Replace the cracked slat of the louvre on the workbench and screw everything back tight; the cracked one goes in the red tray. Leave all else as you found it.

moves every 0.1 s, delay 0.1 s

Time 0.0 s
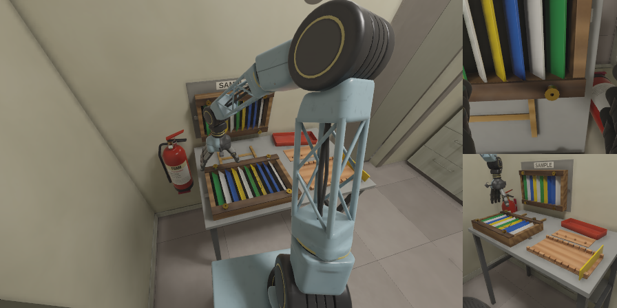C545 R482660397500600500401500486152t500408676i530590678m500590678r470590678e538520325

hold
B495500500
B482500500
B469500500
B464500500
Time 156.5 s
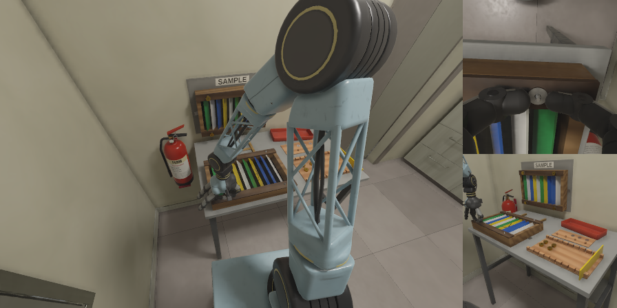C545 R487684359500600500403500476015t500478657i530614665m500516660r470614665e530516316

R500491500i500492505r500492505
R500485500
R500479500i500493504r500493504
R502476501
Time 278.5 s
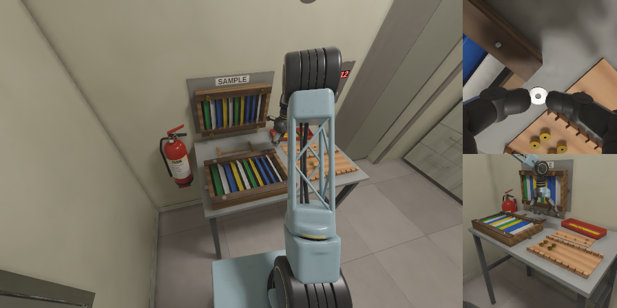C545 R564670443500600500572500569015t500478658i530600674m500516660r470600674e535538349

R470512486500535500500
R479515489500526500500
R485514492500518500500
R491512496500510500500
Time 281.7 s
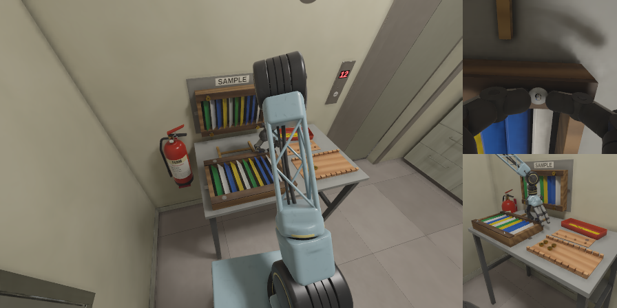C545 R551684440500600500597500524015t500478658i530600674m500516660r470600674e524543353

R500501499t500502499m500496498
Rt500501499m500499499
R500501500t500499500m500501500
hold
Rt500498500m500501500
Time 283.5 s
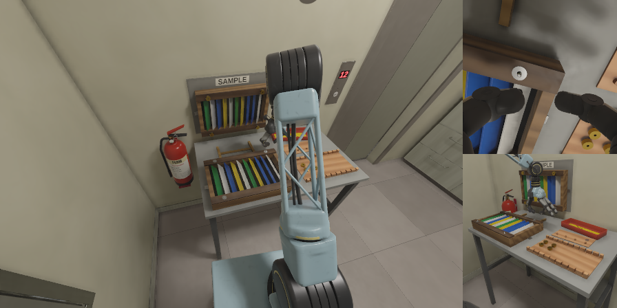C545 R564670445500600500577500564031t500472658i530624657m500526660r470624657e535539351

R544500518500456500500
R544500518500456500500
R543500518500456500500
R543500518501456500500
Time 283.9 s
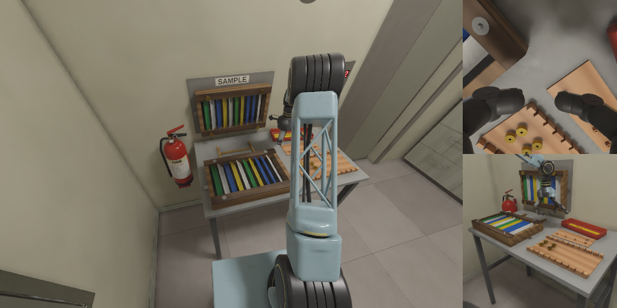C545 R579670451500600499533501594031t500472658i530625657m500526660r470624657e552545355

R543501518501457500500
R542500517501457500500
R542500518500457500500
R543500518500456500500
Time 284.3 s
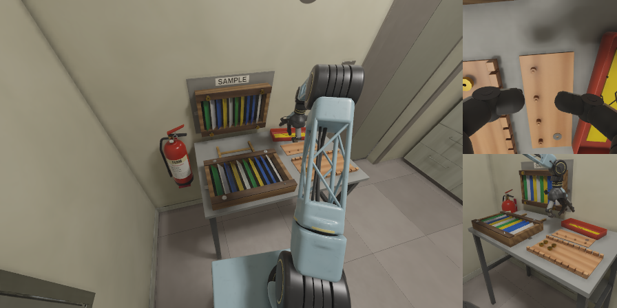C545 R596670458500600500474500596031t500472658i530625657m500526660r470624657e567552359

R543500518501456500500
R542500518501456500500
R542500518501457500500
R541502518501458499500
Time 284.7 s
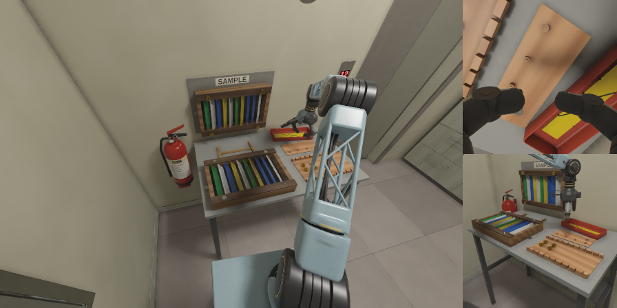C545 R613669465500600499423500563031t500472658i530625657m500526660r470624657e581563363

R540503517501459499500
R537507516501462499500
R534514514500466500500
R526522511500473500500
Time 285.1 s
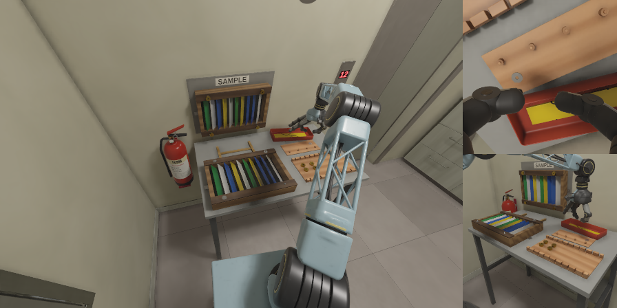C545 R629671472500600500401500513031t500472658i530625657m500526660r470624657e592578366

R518527508501481500500
R510531505501488499500
R507532503501492499500
R506530503500495499500
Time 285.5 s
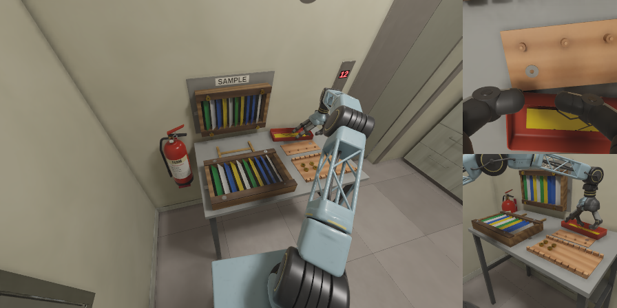C545 R636684475500600500401500487031t500472658i530625657m500526660r470624657e596590369

R505524502500496500500
R503517501500497500500
R502510500
R500504500
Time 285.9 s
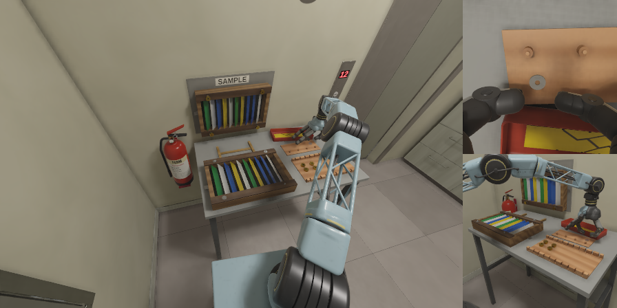C545 R637692475500600500402500482031t500472658i530625657m500526660r470624657e597595371

hold
hold
hold
R500504500
R500509500
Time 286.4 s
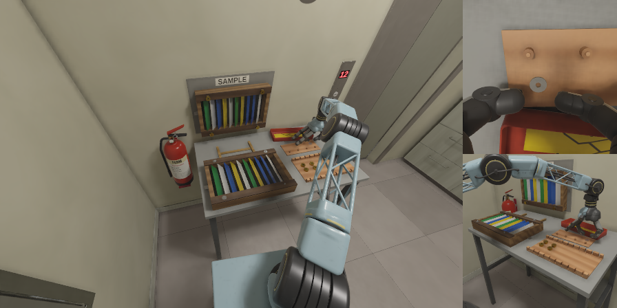C545 R637692475500600500402500482031t500472658i530625657m500526660r470624657e597595371

R500515500500499500500
R500515500
R500512500
R500507500
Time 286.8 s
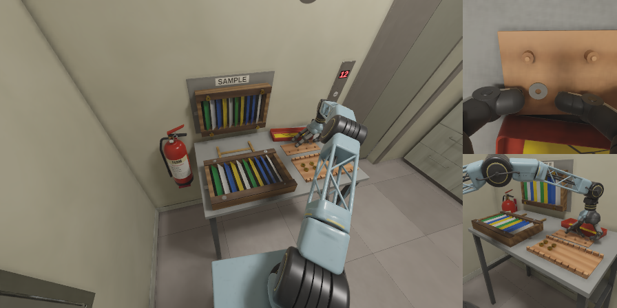C545 R637698475500600500402500482031t500472658i530625657m500526660r470624657e597598371

hold
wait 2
R500501500t500503500m500497500
Rt500505500m500495500
hold
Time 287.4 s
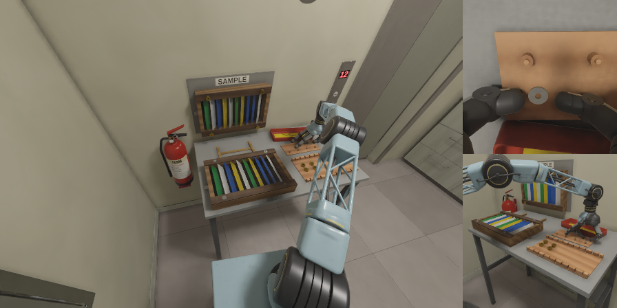C545 R638699475500600500402500482029t500473658i530625657m500525660r470624657e597599372

Rt500504500m500495500
Rm500495500
Rt500503500
Rm500495500
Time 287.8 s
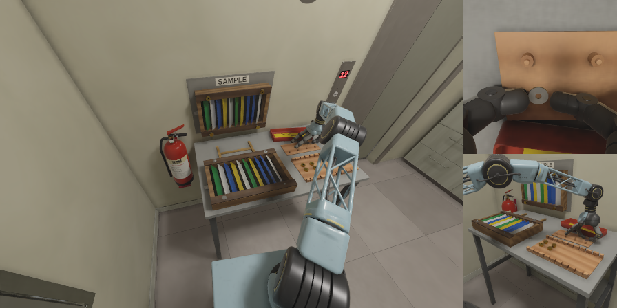C545 R638699475500600500402500482019t500477658i530625657m500519660r470624657e597599372

Rt500503500m500496500
Rt500504500m500496500
Rt500500499m500499500
Rt500502499i500495504m500496498r500496504
Rt500502498i500493506r500493506
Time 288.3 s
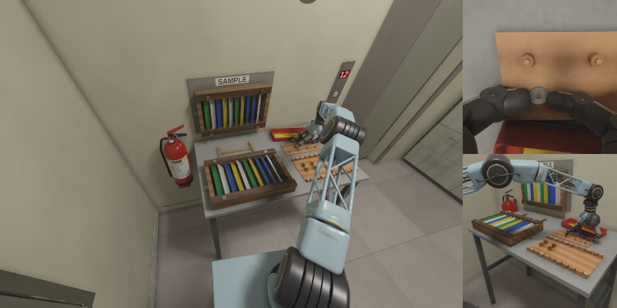C545 R638699475500600500402500482015t500478658i530625657m500516660r470624657e597599372

Rt500503499i500493506m500494498r500493506
Ri500492506r500492506
R500499500i500492506r500492506
R501496500
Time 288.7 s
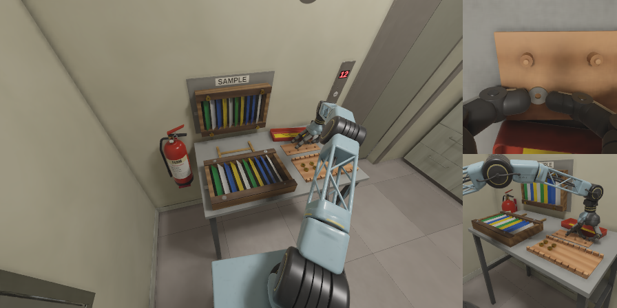C545 R637699475500600500402500482015t500478658i530618662m500516660r470618662e598599372

R501492500i500492506m500495497r500492506
R501486500i500492505r500492505
R500480500t500504498i500492505r500492505
R500474500i500492505r500493504
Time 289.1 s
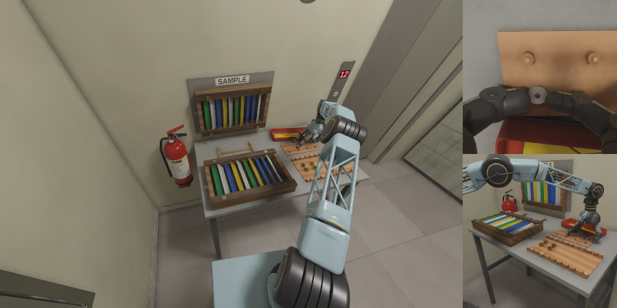C545 R638694475500600500402500482015t500478658i530608669m500516660r470608669e597596371

R500472500i500492505r500493504
R500471500
R500471500
R499471499500501500500
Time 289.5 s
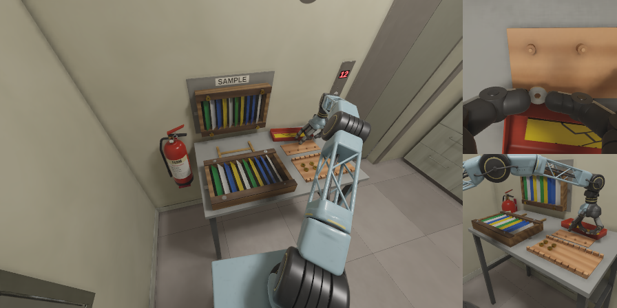C545 R638684475500600500402500482015t500478658i530601674m500516660r470602673e596591370

R498473498
R495475493500506500500
R491478486500512500500
R484483476500520500500
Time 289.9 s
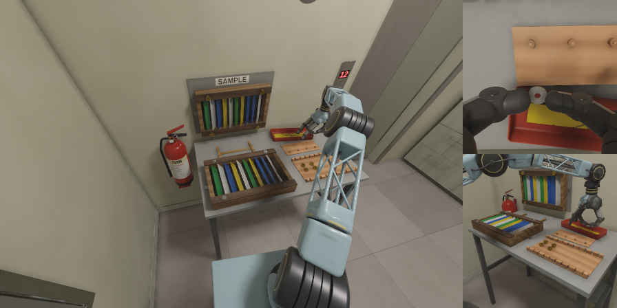C545 R636674474500600500401500487015t500478658i530601674m500516660r470601673e595582366

R478488468500527500500
R473494462500533500500
R470497457499538501500
R468498453499541501500e470449475
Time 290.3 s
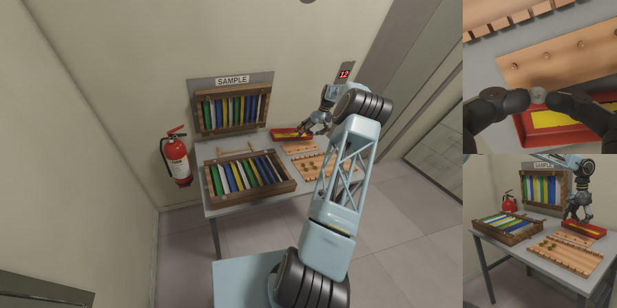C545 R626670459501600501406500533015t500478658i530601674m500516660r470601673e588560356

R466499450499543501500
R464499448499545501500
R463500446499547501500
R463499445499548500500
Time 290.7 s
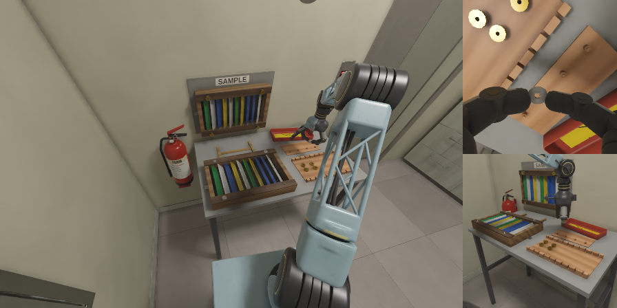C545 R614670441500600501436500577015t500478658i530601674m500516660r470601673e574541346

R461499444499548500500
R461499444499548501500
R463500445499547501500
R464500447499546501500
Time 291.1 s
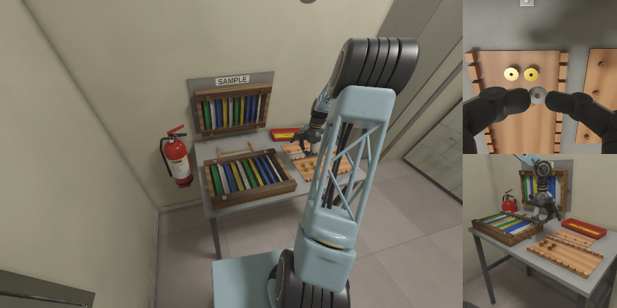C545 R598670419500600501498499600015t500478658i530600674m500516660r470601673e559527334

R464500448499545501500
R465500449499545501500
R466500450499544501500
R465501451499543500500
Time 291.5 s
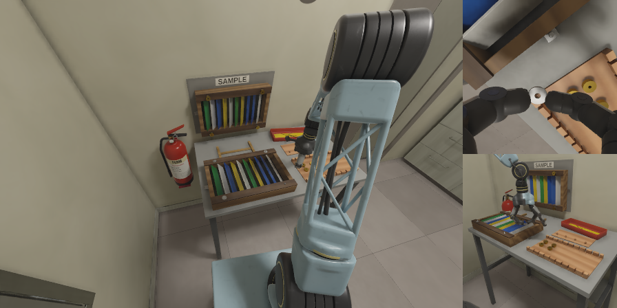C545 R584670398500600501557499582015t500478658i530600674m500516660r470601673e547518321

R467504454499541500500
R471509459499536501500
R478513467499529501500
R485515477499520501500
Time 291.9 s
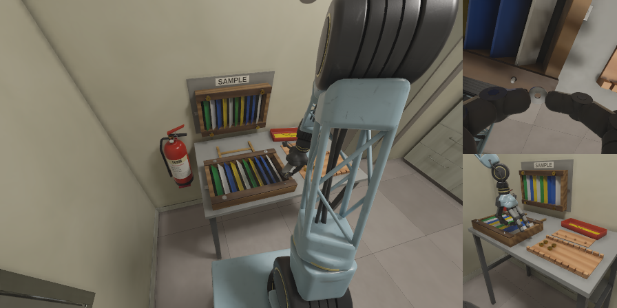C545 R570673379500600501593500537015t500478658i530600674m500516660r470601673e539514312

R490514485499513500500
R494511492499507500500
R497507497
R499503499500501500500
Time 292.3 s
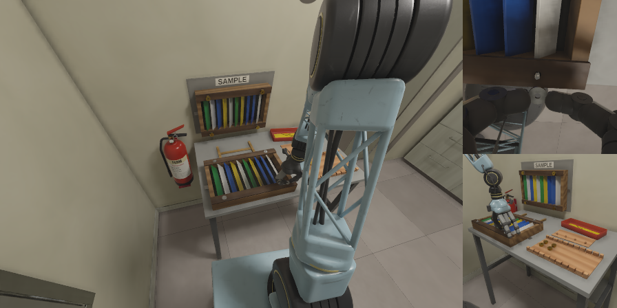C545 R567677375500600500597500524015t500478658i530600674m500516660r470601673e538515313

hold
hold
hold
R500502502
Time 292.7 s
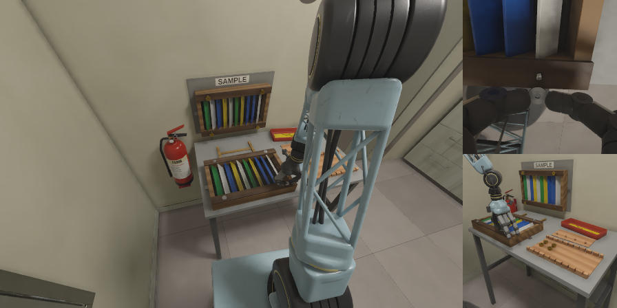C545 R567678375500600500597500524015t500478658i530600674m500516660r470601673e538515314

R499504505
R499507507
R499508508
R499507506
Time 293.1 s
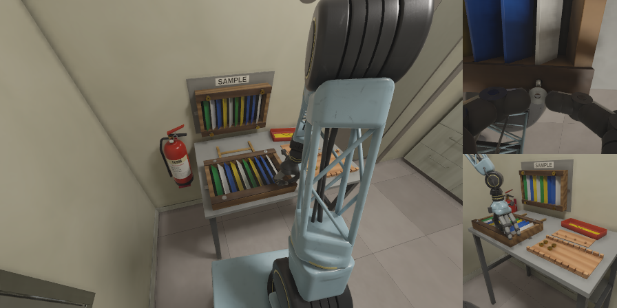C545 R567680377500600500597500524015t500478658i530600674m500516660r470601673e537516317

R500505503
hold
hold
hold
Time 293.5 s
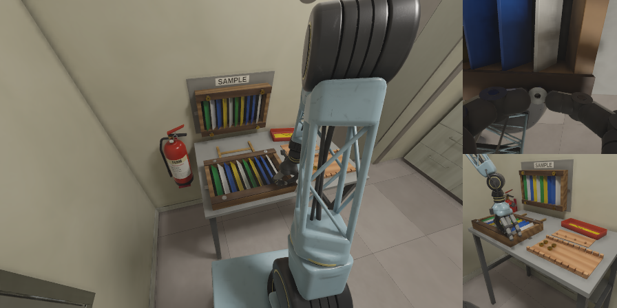C545 R567681378500600500597500524015t500478658i530600674m500516660r470601673e537517319

R499501500
R499502500
R499503500
R500503500
hold
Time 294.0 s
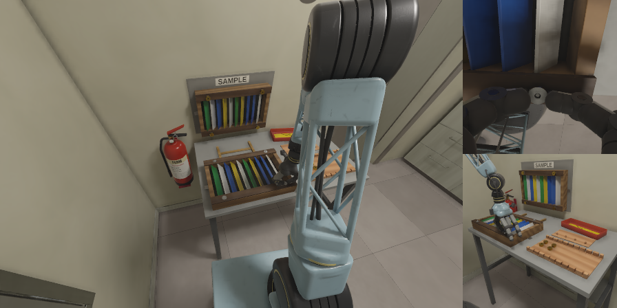C545 R567682378500600500597500524015t500478658i530600674m500516660r470601673e537517320

R500501500
hold
hold
R500501500
R500502500
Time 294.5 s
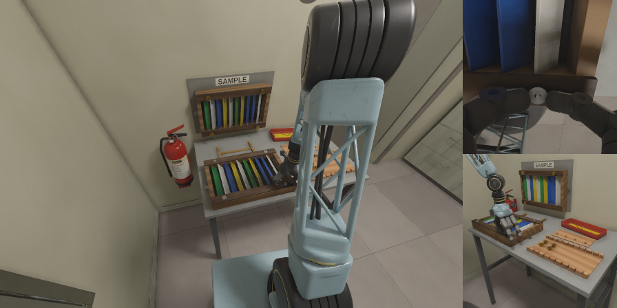C545 R567683378500600500597500524015t500478658i530600674m500516660r470601673e537518320

R500503500
R500503500
hold
hold
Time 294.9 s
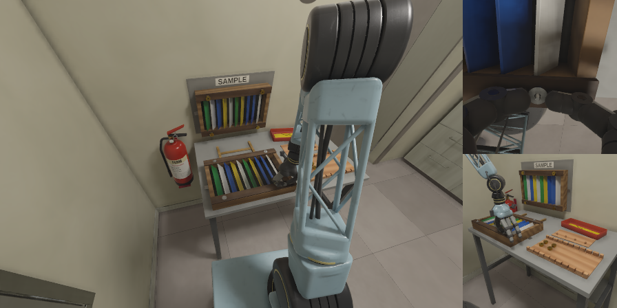C545 R567684378500600500597500524015t500478658i530600674m500516660r470601673e538518321

hold
Rt500502499m500498499
R500501500t500500499m500499500
Rt500499500m500501500
hold
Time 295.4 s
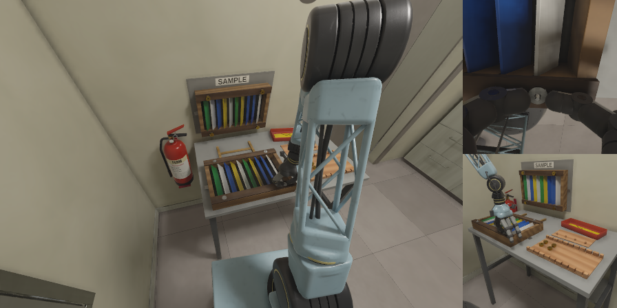C545 R567684378500600500597500524015t500478658i530600674m500516660r470601673e538518321

Rt500498500m500502500
R500500500m500503500
R500498500t500493500i500502499m500507500r500502499
R500495500t500490500i500512492m500513500r500512493
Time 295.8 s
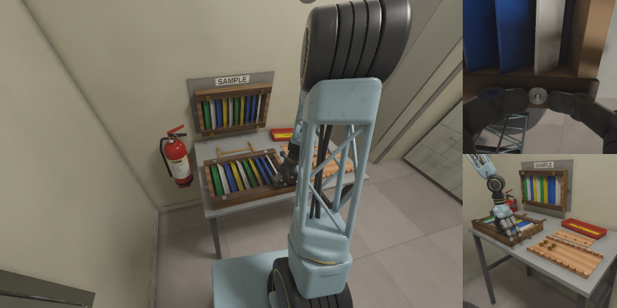C545 R567684378500600500597500524020t500476658i530601674m500519660r470601673e538518321

R500489500t500488501i500516490m500512500r500516490
R500482500t500493501i500516489r500516489
R500476500t500498500i500514490r500512490
R500474500i500509492r500509493
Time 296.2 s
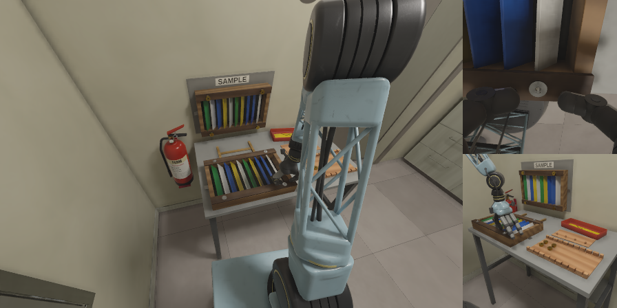C545 R567677378500600500597500524041t500466658i530618663m500530660r470618662e537515315

R500478500i500506495
R500485500i500503497
R501492500r500501499
hold
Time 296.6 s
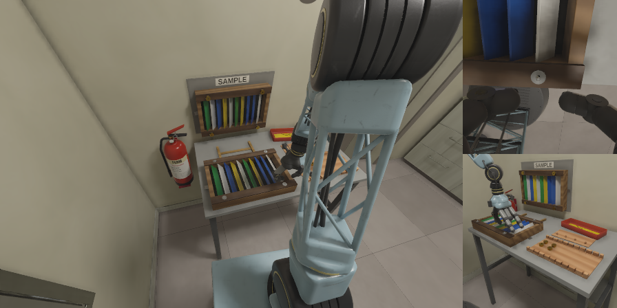C545 R567671378500600500597500524040t500467658i530624657m500530660r470624657e537513309

hold
hold
Rt500498503m500502503
Rt500487512m500515512
Rt500467520m500537519
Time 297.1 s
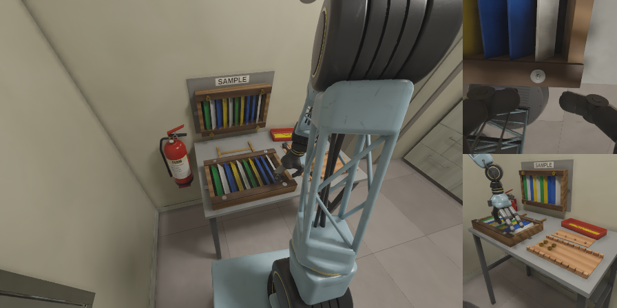C545 R567671378500600500597500524047t500464661i530624657m500534664r470625657e537513309

Rt500449517m500546516
Rt500453508m500540507
Rt500472500m500525500
Rt500485496m500514498
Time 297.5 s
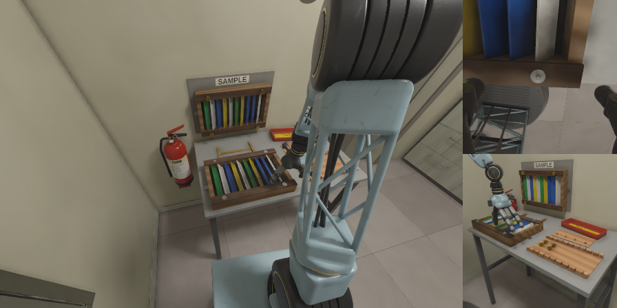C545 R567671378500600500597500524148t500413678i530624657m500584679r470625657e537513309

Rt500494498
hold
R501500501t500502499m500496500
R505499504t500506500m500492500
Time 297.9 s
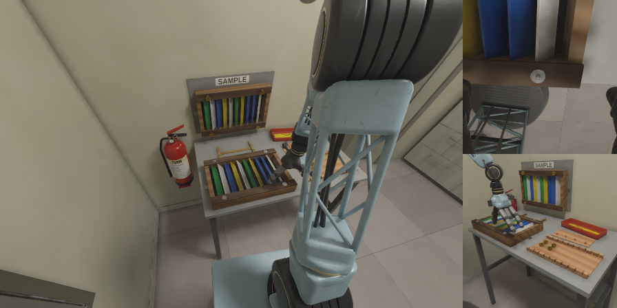C545 R567671378500600500597500524152t500408676i530624657m500590678r470625657e537513309

R512498509500499500500t500509500m500489500
R522498515500498500500t500510499m500489499
R533499521t500510500m500489500
R543499528500498500500t500509500m500490500
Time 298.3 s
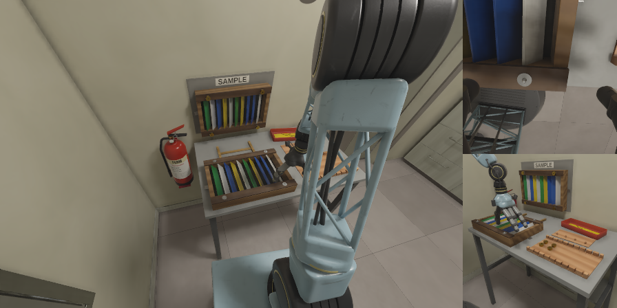C545 R575670383500600500597500526132t500420676i530624657m500575678r470625657e539515314

R550499533500497500500t500507500m500490500
R554499536500497500500t500506500m500489500
R555500537500497500500t500506499m500489500
R555500537500497500500t500507499m500488500
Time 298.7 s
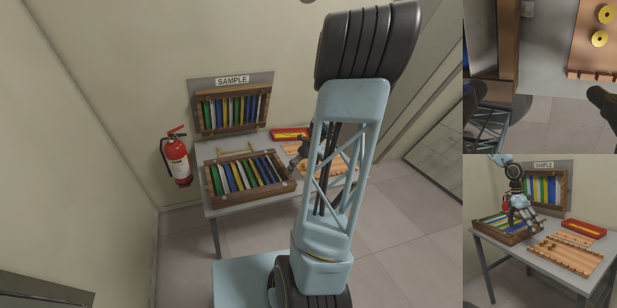C545 R596670397499600499595501530112t500428676i530624657m500563678r470625657e547522328

R553501536501497499500t500508499m500488500
R550504534501497499500t500509500m500488500
R543509529t500509500m500488500
R534515523501498500500t500509500m500488500
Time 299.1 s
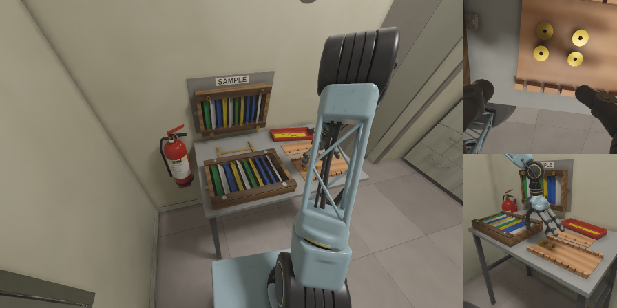C545 R616671410499600499594501533090t500436676i530624657m500549678r470625657e557531340

R525521516t500509500m500488500
R516527510501499499500t500510500m500488500
R509529507t500510500m500488500
R505526505t500510500m500495500
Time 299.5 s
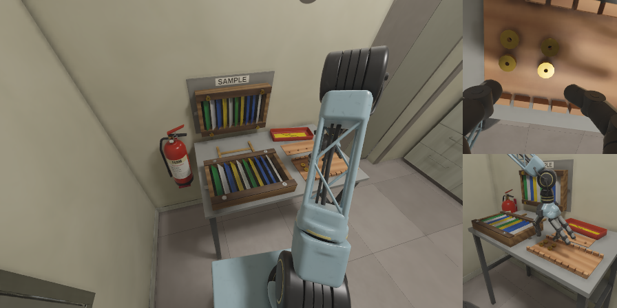C545 R623681415500600499594501535066t500447676i530624657m500535678r470625657e564540348

R504519502t500510500m500495500
R503513501t500511500m500497500
R501507501t500512500
Rt500512500m500498500
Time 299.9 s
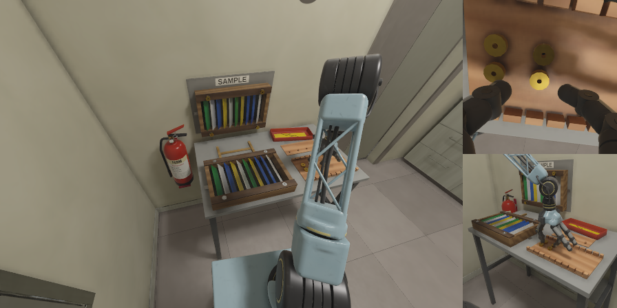C545 R625687416500600499594500535050t500458676i530624657m500531678r470625657e566543351

R500500500t500501500m500497500
Rt500503499i500497503m500493498r500496503
Rt500502500i500501500m500500499r500500501
Rt500505500m500502500r500501499
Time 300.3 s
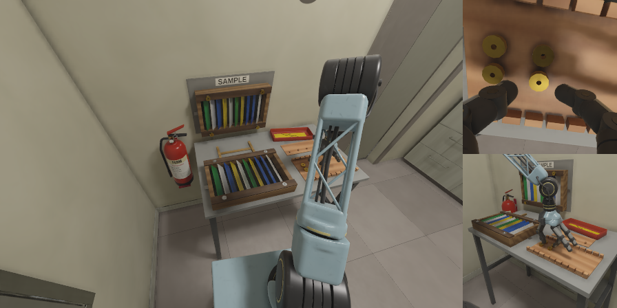C545 R625687416500600500594500535040t500463676i530624658m500526677r470622659e566543351

R500503500t500505500
R500508500t500501500m500500501r500501499
R499513500t500503499i500499501m500494499r500496504
R499515500t500501500i500501498m500499500r500501500
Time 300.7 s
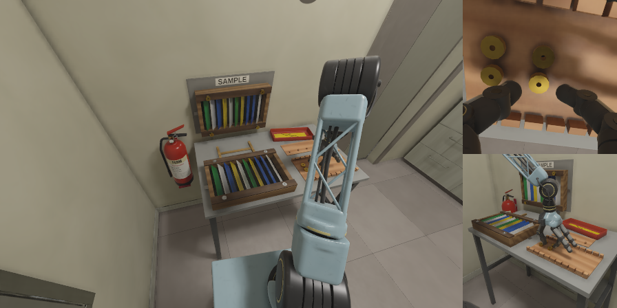C545 R625690416500600500594500535038t500466676i530623659m500528678r470624657e566544352

R500512500t500502500i500502498m500502500
R500508500
hold
Ri500504496
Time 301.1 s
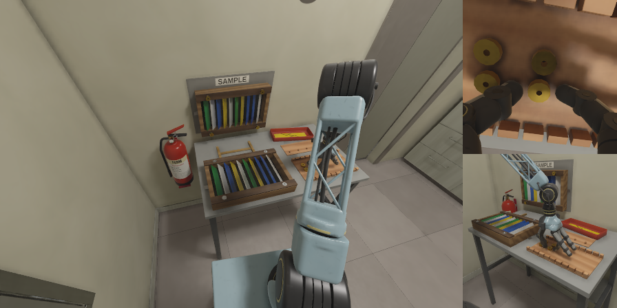C545 R624694416500600500594500535038t500468676i530622660m500529678r470624658e567546354

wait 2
R501500500t500503500i500503497m500497500r500501499
R501501500t500505500m500496500
Rm500496500
Rt500504500m500496500
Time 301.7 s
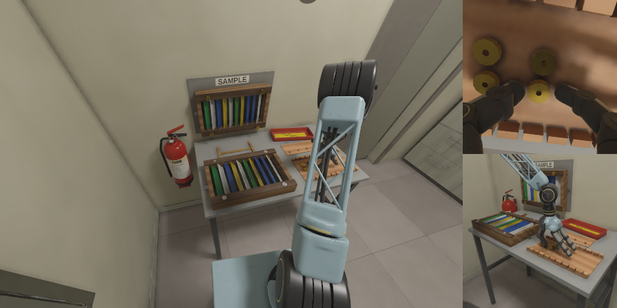C545 R625694416500600500594500535032t500472676i530621660m500526678r470623659e567546354

Rt500504500m500496500
Rt500504500m500496500
Rt500504500m500496500
Rt500504500m500496500
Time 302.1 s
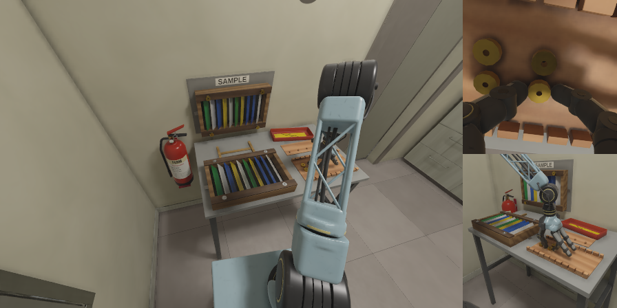C545 R625694416500600500594500535023t500475676i530621660m500522678r470623659e567546354

Rt500500501m500496500
Rt500504499i500503498m500494498r500501499
Rt500509497i500499501m500487495r500497502
Rt500514495i500495504m500481492r500493506
Ri500492506r500491507
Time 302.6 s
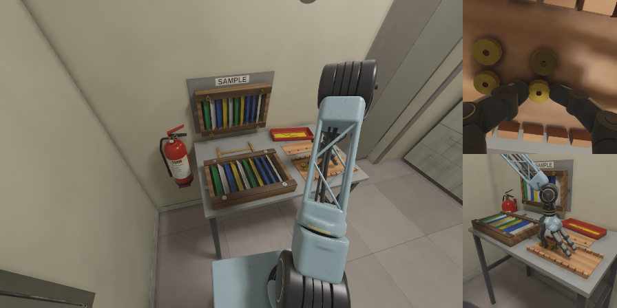C545 R625694416500600500594500535020t500476676i530621661m500520677r470618663e567546354

Rt500514495i500492506m500481493r500493505
Ri500492506r500494504
R500499500i500492505r500494504
R500498500i500492505r500493504
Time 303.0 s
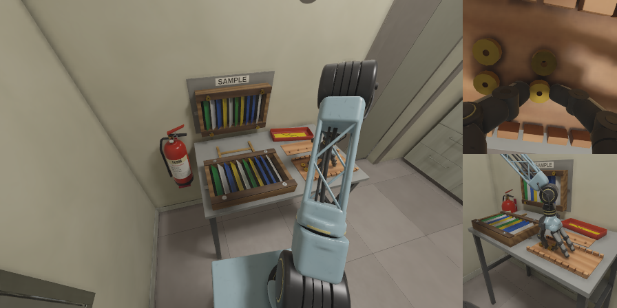C545 R625694416500600500594500535020t500477675i530609669m500520678r470609669e567546354

R500495500i500493505r500494504
R499491500i500492504r500495503
R499485500i500494503r500495502
R500480500i500499500r500498501
